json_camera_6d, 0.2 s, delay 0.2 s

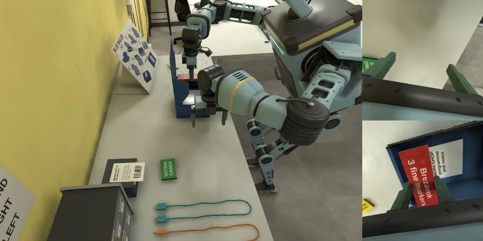R 53 -231 1097, 4 71 70, 0 70 -71, 48. L 110 9 854, 5 75 66, 100 -7 1, 109. Base. Camera 1527, -3 -71 -70
{"right": {"position": [0.053, -0.231, 1.097], "rotation": [0.999, -0.028, -0.025, 0.002, 0.704, -0.710], "gripper": 0.048}, "left": {"position": [0.110, 0.009, 0.854], "rotation": [-0.059, -0.658, 0.751, 0.997, -0.073, 0.014], "gripper": 0.109}, "base": [0.000, 0.000, 0.000]}

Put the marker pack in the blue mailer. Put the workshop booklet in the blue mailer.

{"right": {"position": [0.052, -0.171, 1.138], "rotation": [1.000, -0.027, -0.012, 0.010, 0.700, -0.714], "gripper": 0.037}, "left": {"position": [0.026, 0.082, 0.833], "rotation": [-0.072, -0.598, 0.799, 0.996, -0.085, 0.027], "gripper": 0.109}, "base": [0.000, 0.000, 0.000]}
